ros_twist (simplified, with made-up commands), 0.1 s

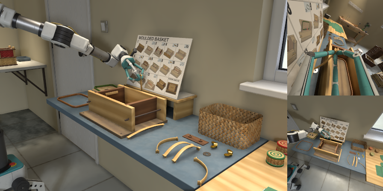R 568 -726 195, -30 -88 -37, -94 33 -3, 0, tips 0 -8 199, 4 4 199, -4 4 199. Base. Camera -357 -1635 483, 69 66 -28, 69 -72 0

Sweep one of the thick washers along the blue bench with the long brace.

twist: {linear: {x: -0.027, y: 0.007, z: 0.159}, angular: {x: 0.00, y: 0.00, z: 0.00}}
gripper: {position: 0.006}
thumb: {thumb_x: 0.000, thumb_y: 0.000, thumb_z: 0.000}
index: {index_x: 0.000, index_y: 0.000, index_z: 0.000}
middle: {middle_x: 0.000, middle_y: 0.000, middle_z: 0.000}
cmd_vel: {linear: {x: 0.000, y: 0.000}, angular: {z: 0.00}}
